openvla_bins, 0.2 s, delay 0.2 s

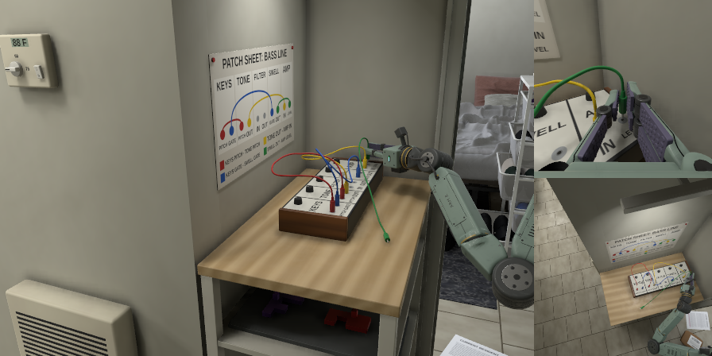R 326 -85 1419, -50 -18 84, 86 -20 47, 11. Base. Camera 484, -3 -95 -32

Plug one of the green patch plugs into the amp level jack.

128 131 129 128 128 128 0 128 128 128
